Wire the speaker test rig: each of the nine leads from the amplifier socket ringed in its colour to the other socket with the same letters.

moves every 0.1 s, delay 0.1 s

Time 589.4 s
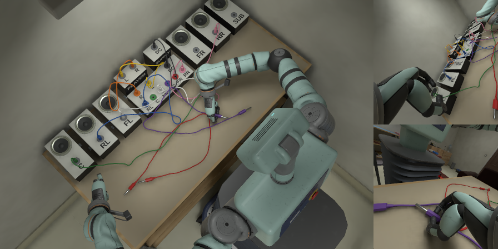C571 R532857386540591489474500403002t515528590i515548592m505537556e588803422 L431800302492596525530526408013t514478590i514443591m506464562e481756209

R501496500
R501492500i502490494m500501498
R501487500
R502482503500501502500
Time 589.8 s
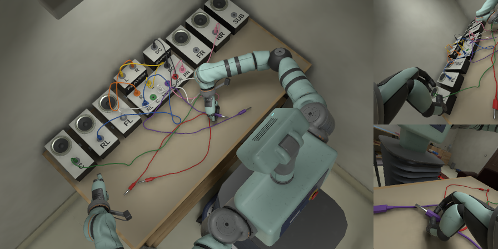C571 R532855387540591489474500403003t515527590i515548592m505537554e588802422 L431800302492596525530526408013t514478590i514443591m506464562e481756209

R504478507501503503500
R507477515502506506500
R509478523503509509500
R511479528504511510500
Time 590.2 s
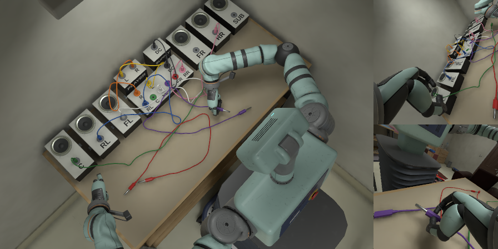C571 R533846391532594489467500405003t515527590i515548592m505538553e594797425 L431800302492596525530526408013t514478590i514443591m506464562e481756209

R511480530504512511500
R511480531505512512500
R512480532506513512500t501511495i502489493
R512481532507513511500t501512494i502488492
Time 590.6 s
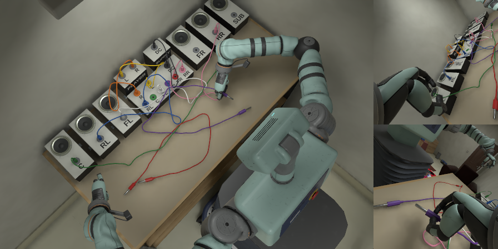C571 R537838405513599492450500413003t515527590i515548592m505538553e610791427 L431800302492596525530526408013t514478590i514443591m506464562e481757209

R512481531508513510500i502488492e532483496
R511483531508513510500e529482495
R511486531508512510500t502511495i500489493
R511489531509513510500t502510495i502490494
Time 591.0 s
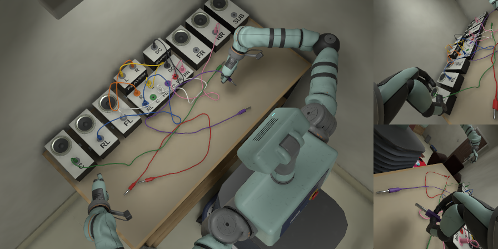C571 R541831420496600503434500425003t515527590i515548592m505538553e625783425 L431800302492596525530526408013t514478590i514443591m506464562e481756209

R511492530510513509500
R511494530511513509500
R510494530511513508500
R510495530511513508500t502511495i502489493
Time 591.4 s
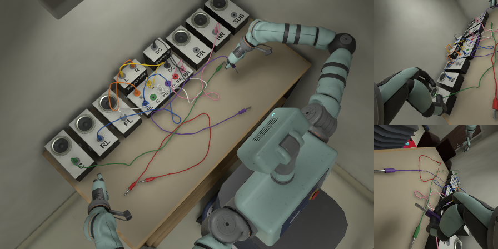C571 R545828434485597520420500439003t515527590i516548592m505538553e637777421 L431800302492596525530526408013t514478590i514443591m506464562e481757209

R510495530511513507500t502513494i502488492
R510495530512513506500t502515493i503486491
R510495530512513506500t501514493
R510495530513513506500t501515492
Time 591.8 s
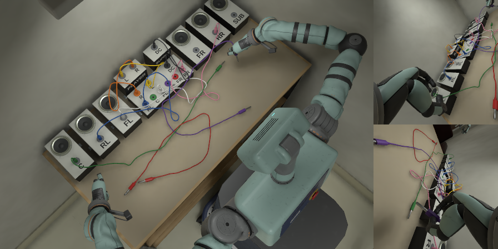C571 R549826449481590539410500456003t516527591i515548592m505538553e643772418 L431800302492596525530526408013t514478590i514443591m506464562e481756209

R510496530513513505500t502517491i504484489
R510496530513513504500t502519489i504483487
R510495530513513503500t503521487i505481485
R509495530513513503500t503521486i505480484
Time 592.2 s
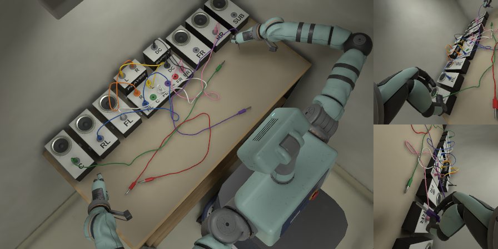C571 R553824463485579559403500475002t515528591i515548592m505538553e645769416 L431800302492596525530526408013t514478590i514443591m506464562e481756209

R509496530514513503500
R508496530514513502500
R507496531514513501500
R505497533514514500500
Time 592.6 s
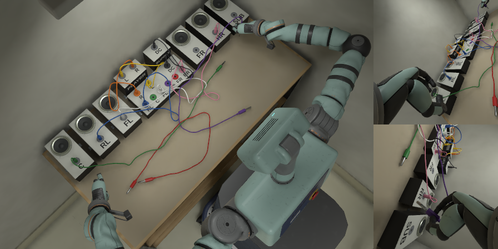C571 R556822477495565576400500493002t516528590i515548592m505538553e646772416 L431800302492596525530526408013t514478590i514443591m506464562e481756209

R502499534513514500500
R497500534513513499500
R494501535514513498500
R492503533513512498500
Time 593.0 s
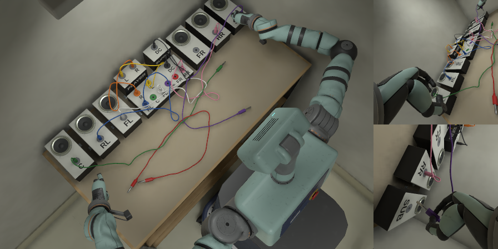C571 R556822493511549586401500512002t516528590i515548592m505538553e641785419 L431800302491596525530526408013t514478590i514443591m506464562e481756209

R493506529510511498500
R495508521508508498500
R497509511505505499500t501522486i505478484
R498509504
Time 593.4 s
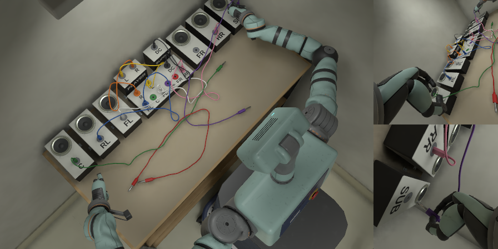C571 R554825504524537590403500526002t516528590i515548592m505538553e630799422 L431800302492597525530526408013t514478590i514443591m506464562e481757209

R500507501501501500500t501519488i504481487m500500499
R501503500t501516491i504484490m500501498
Rt500512494i502487493
R500499499m500501500
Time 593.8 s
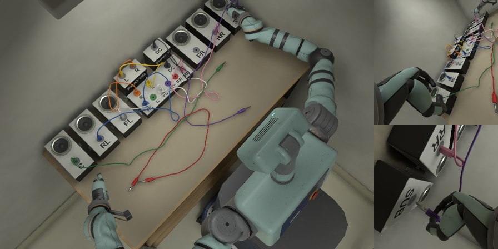C571 R554828505525536590404500527002t516528591i515548593m505538552e627802421 L431800302492596525530526408013t514478590i514443591m506464562e481757209

Rm500500501
hold
hold
hold
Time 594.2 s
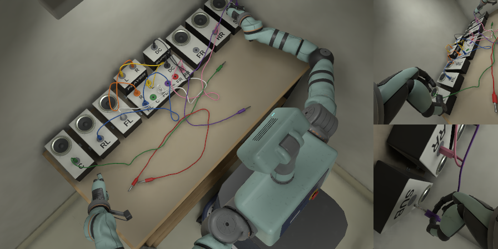C571 R554828505525536590404500527003t514527591i518547593m505538552e627802421 L431800302492596525530526408013t514478590i514443591m506464562e481756209

hold
R501498499
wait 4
R499500499504500502500e498505499
R498501499508500503500
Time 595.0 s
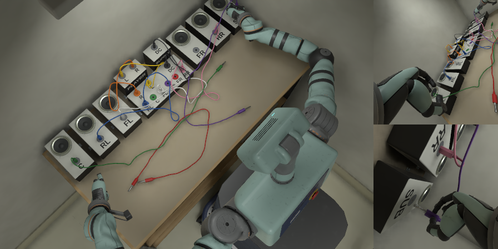C571 R554828505525535590404499527003t514527591i518547593m505538552e627802421 L431800302492596525530526408013t514478590i514443591m506464562e481757209

R498502500510500504500
R498502500509500504500
R499501499505500503500t502515492i501485490
R500499499502500501500
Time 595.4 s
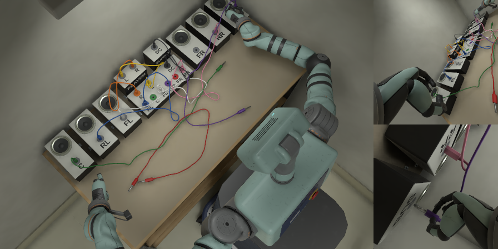C571 R552829505524525594404491527003t514527591i518547593m505538552e626809419 L431800302492597525530526408013t514478590i514443591m506464562e481757209

hold
hold
hold
hold
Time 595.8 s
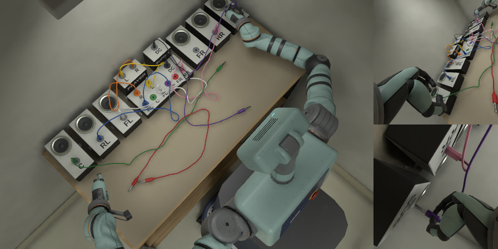C571 R552829505524524594404490527003t514527591i515547593m505538552e626810419 L431800302492596525530526408013t514478590i514443591m506464562e481757209

hold
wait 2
R502499498
R503500496
R503501495
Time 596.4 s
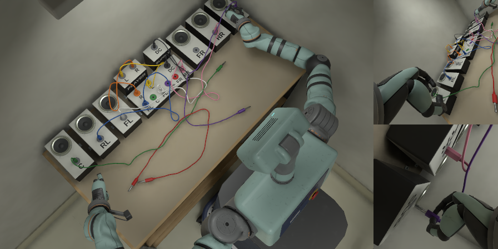C571 R552830505524524594404490527003t514527591i515547593m505538552e626810419 L431800302492596525530526408013t514478590i514443591m506464562e481757209

R502502495
R502503497
R501503499
hold
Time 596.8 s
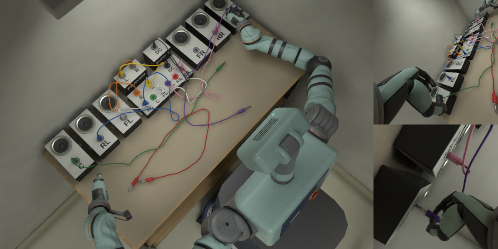C571 R553831504524524594404490526003t514527591i515547593m505538552e627811418 L431800302492596525530526408013t514478590i514443591m506464562e481757209

hold
hold
R501498499
hold
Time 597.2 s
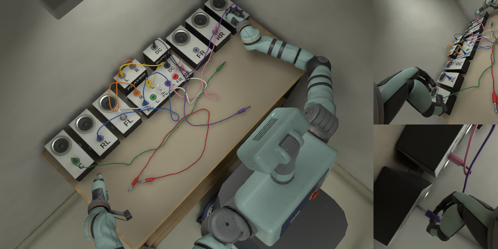C571 R553832504524524594404490526003t514527591i515547593m505538552e627811418 L431800302492596525530526408013t514478590i514443591m506464562e481757209

hold
hold
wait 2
R500501501
R500503501
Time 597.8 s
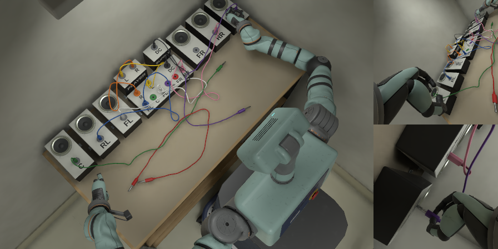C571 R553832504524524594404490527003t514527591i515547593m505538552e627811418 L431800302492596525530526408013t514478590i514443591m506464562e481757209

R500505501
R500507501t503518490i504483488
R500508500t503520488i504482486
R501508499t505521487i505480484
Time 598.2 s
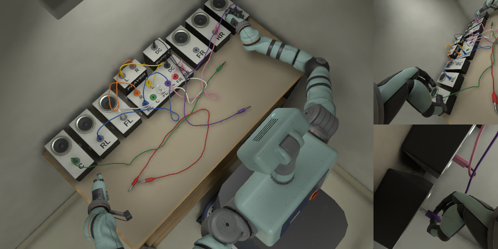C571 R553834504524524594404490526003t513527591i515547593m505538552e626813418 L431800302492596525530526408013t514478590i514443591m506464562e481757209

Rt505523485i505478482
R501503500t505524484i505477481
hold
hold
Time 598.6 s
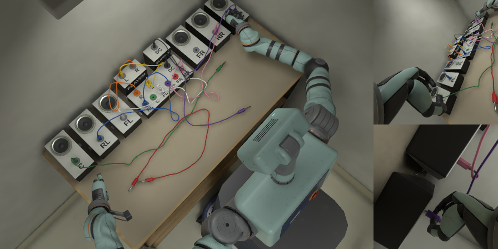C571 R553836504524524594404490526003t513528591i515548593m505538552e626814417 L431800302492596525530526408013t514478590i514443591m506464562e481757209

hold
hold
R501500500500500500500
R501498500
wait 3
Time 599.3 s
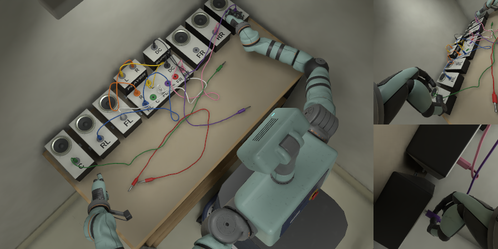C571 R553835504524524594404490526003t513528591i516547593m505538552e626813417 L431800302492597525530526408013t514478590i514443591m506464562e481757209

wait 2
Rt503513493i502487492
Rt499500500i500499500
Rt500499500i500501500
Rt500498500i500502500
Rt500498500i500502500
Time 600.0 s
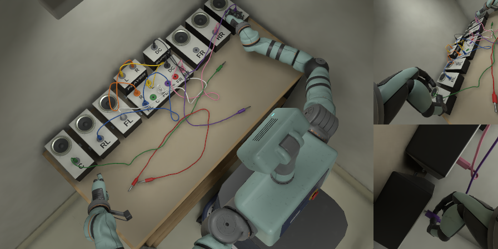C571 R553835504524524594404490526004t513527592i516548594m505538552e626813417 L431800302492596525530526408013t514478590i514443591m506464562e481757209

Rt500497500i500503500
Rt500494500i499508498m500499504
Rt501496499i499506498m500499505
Rt501500499i499503498
Rt501503499m500500505
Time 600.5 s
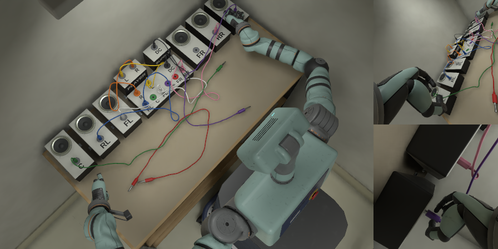C571 R553835504524524594404490526012t513521591i515555592m505537555e626813417 L431800302492596525530526408013t514478590i514443591m506464562e481757209

Rm500500505
hold
R501496499m500499503
R502492500
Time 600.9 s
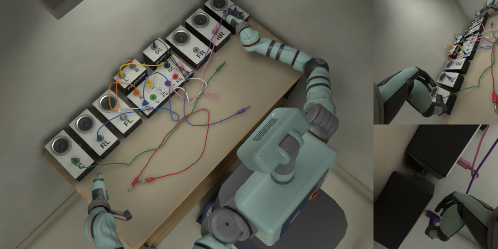C571 R553835504524524594404490526010t514524590i515555591m505537561e626813417 L431800302492596525530526408013t514478590i514443591m506464562e481757209

R503489501
R503487501
R502490501
hold
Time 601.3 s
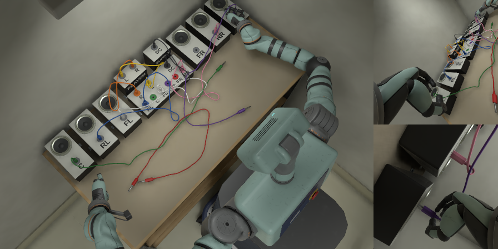C571 R553832505524524594404490526009t514524590i515555591m505536562e627811418 L431800302492596525530526408013t514478590i514443591m506464562e481757209

R501498499
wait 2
Ri500499500
Rt500504500i500495500
hold
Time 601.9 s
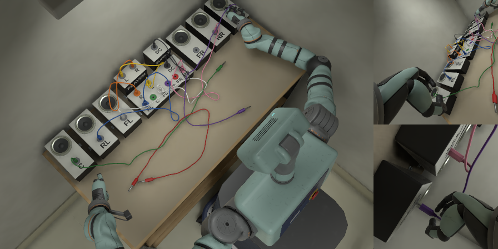C571 R554831505524524594404490526008t514524590i515555591m505536562e627811418 L431800302492596525530526408013t514478590i514443591m506464562e481757209

Ri500495500
Ri501495500
Rt500501500i500495500
Rt500501500i500495500
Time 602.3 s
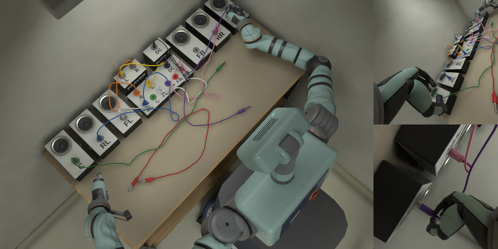C571 R554831505524524594404490526002t514528590i515549592m505536562e627811418 L431800302492596525530526408013t514478590i514443591m506464562e481757209

Rt500503500i500499500
Rt500504500i500501499
Rt500504500i500501499
Rt500499500i500499500
Rt501503498i501494498m500500499
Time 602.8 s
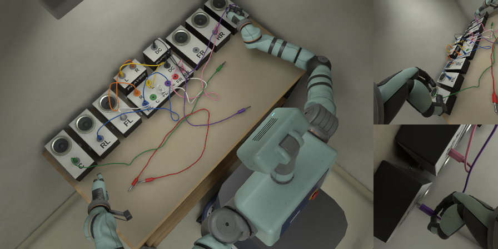C571 R554831505524524594404490526000t514531591i515548592m505536562e627811418 L431800302492596525530526408013t514478590i514443591m506464562e481757209

Rt501507495i502490495m500500497
Rt502510494i503489493
Ri502490494m500500497
Rm500500497
hold
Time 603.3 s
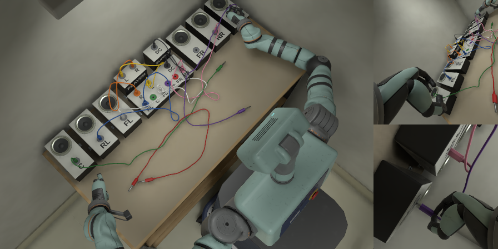C571 R554831505524524594404490526000t515532589i516545591m505536559e627811418 L431800302492596525530526408013t514478590i514443591m506464562e481757209

Rm500500497
hold
Rt502510495i502490494m500500497
R501500500t502516490i503484489
R501502500t504521486i505480485m500501498
R501505500t504521485
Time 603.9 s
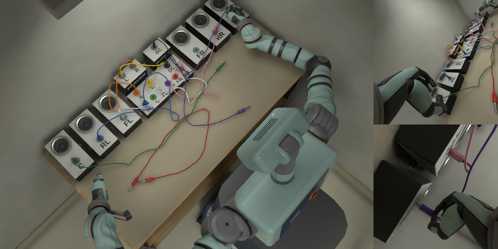C571 R554831505524524594404490526000t514532590i516545591m506536555e627811418 L431800302492596525530526408013t514478590i514443591m506464562e481757209

R501508500m500501499
R501511500500500500500t505521485i505480484m500501499
R501513501
R501514501t505521484
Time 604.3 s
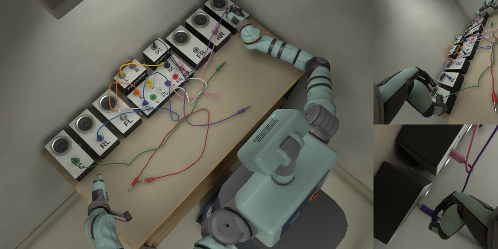C571 R553832505524523595404489526000t513533590i516545591m506538553e626812418 L431800301492596525530527408013t514478590i514443591m506464562e481756209

R502510501
R502508500
hold
hold
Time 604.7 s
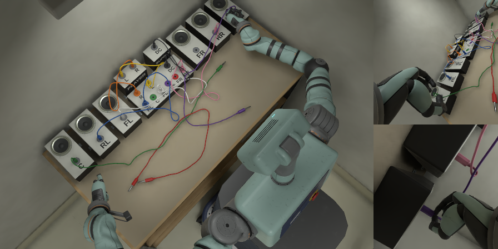C571 R553834505524523595404489526000t513533590i516545591m506538553e625814417 L431800301492596525530526408013t514478590i514443591m506464562e481756209

R502506500t506521484i505479483
R501503500500500500500t505518488i504483487m500499501
R501501500t503506495i501495495m500499504
R501499499501500500500t502492500i499508500m500498507
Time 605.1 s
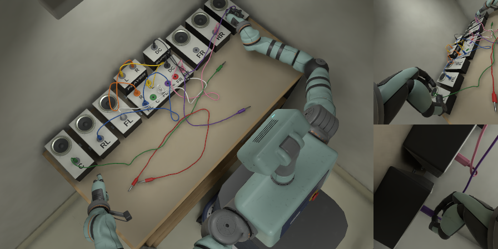C571 R553834505524523595404489526000t513533590i516545591m506538553e625814417 L431800302492596525530526408013t514478590i514443591m506464562e481757209

R501498499t501489501i498512500m500499505
Rt501487502i498513501
Rt501490501i499507501m500500502
Rt501497500i500502500m500501504
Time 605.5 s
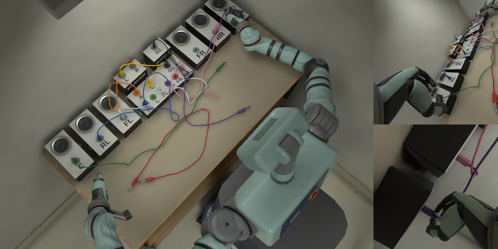C571 R553834505524522595404489526009t514524591i514555591m506536559e626814417 L431800302492597525530526408013t514478590i514443591m506464562e481757209

Rt500501500i500499500 L502499500
R500498499 L505500506500500499500
R500496499 L509502514500500497500
R500494497 L516505525500500494500
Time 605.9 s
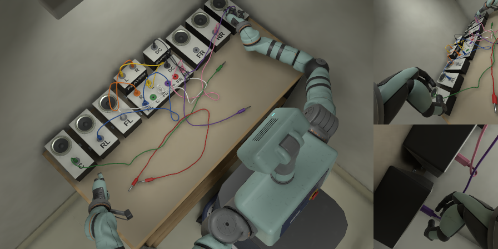C571 R553834505524522595404489526013t514521591i514557591m506537562e626814417 L432800303492597525530526408013t514478590i514443591m506464562e480756210

R499491494m499500501 L523506535499500491500
R498489488e503494502 L526507541499500490500
R497488483499500500500 L527508543500500490500
R496487479497499501500 L529509543500500490500
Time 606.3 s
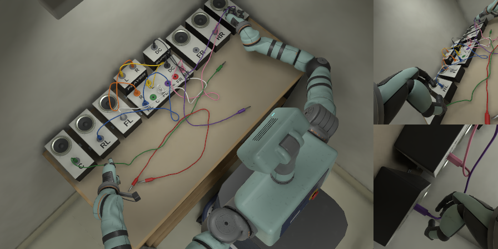C571 R552831502524522595404489526012t514522591i514557591m505537563e627812417 L441803318504597524533521408013t514478590i514443591m506464562e472755218

R496486476494497503500 L529508543501499489500
R497485474490495504500 L528508543501499489500
R498485474487494505500m500500499 L528508542500499490500e479499541
R498485473485494505500 L531509539500499491500
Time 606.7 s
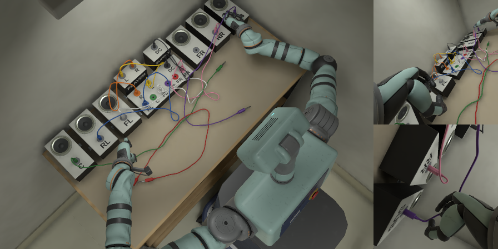C571 R550825492519531593404488523012t514522591i514557591m505537563e633808417 L454807338519595524537515408013t514478590i514443591m506464562e461756233

R498484473484493505500m501500499 L535509536501499491500
R497484473484492505500 L540510531501499492500
R497485474484492505500 L543511527501499494500
R496485476484492505500 L543512525501499494500
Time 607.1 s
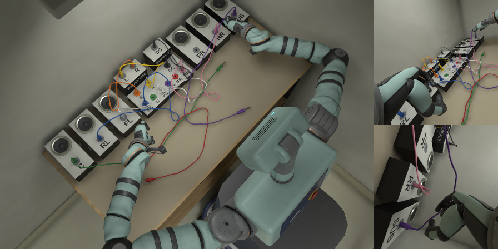C571 R549820480506553585402486516012t514522591i514557591m505537562e639796418 L469812354532592524539510409013t514478590i514443591m506464562e454757251

R494485478484493504500 L544511525501498494500
R491485480483493504500 L544511526501498494500
R490485481483492504500 L544511526501499493500
R490485481484491503500 L544512525501499493500
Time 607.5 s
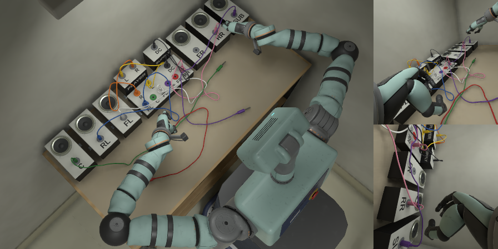C571 R545815470494572569402483509012t514522591i514557591m506537562e642784419 L489818366539589525542507409013t514478590i514443591m506464562e451763268

R490486481484491503500 L544512525501499494500
R490486482483492503500 L543512523501499494500e509523544
R489486482483492502500 L542513520501499495500e511523540
R489485480483491502500 L541516515501499496500e513527536
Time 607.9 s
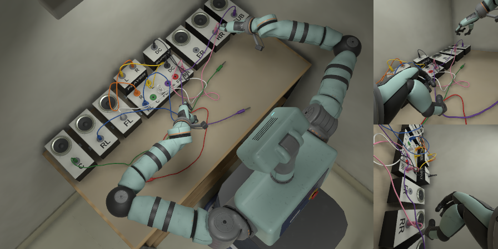C571 R540810461483586548402480502012t514522591i514557591m506537562e641777419 L508823378547584526543503410013t514478590i514443591m506464562e453773288

R490486479483491502500 L539518510501499497500
R491485478484491502500 L538519507501499497500
R492486478484491501500 L538520505500499497500
R493487479484491501500 L538520504500499498500
